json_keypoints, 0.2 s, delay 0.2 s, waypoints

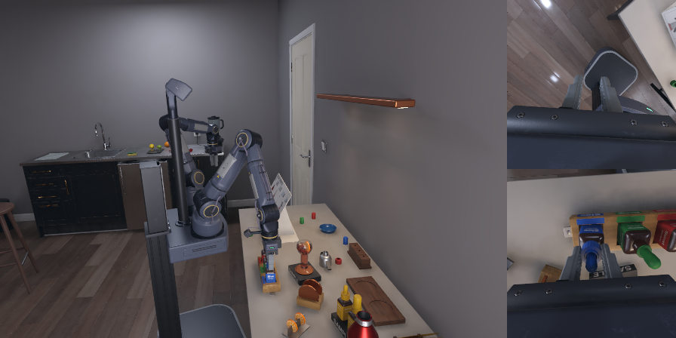R 246 -471 104, 0 0 -100, 24 97 0, 27. L 241 410 328, 1 0 -100, 50 -87 1, 25. Base. Camera -182 -1501 808, 33 91 -26, 94 -35 -4
{"right": {"points": [245.6, -470.9, 223.9, 240.0, -493.6, 103.9, 251.3, -447.6, 104.0]}, "left": {"points": [239.9, 410.7, 448.3, 251.7, 390.9, 328.4, 229.4, 429.9, 328.2]}, "base": [0.0, 0.0, 0.000]}

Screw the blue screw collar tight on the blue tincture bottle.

{"right": {"points": [245.4, -471.0, 224.4, 238.1, -499.5, 104.4, 252.6, -441.8, 104.5]}, "left": {"points": [240.4, 409.8, 448.5, 251.4, 390.3, 328.5, 229.4, 429.6, 328.5]}, "base": [-0.1, 0.1, 0.000]}
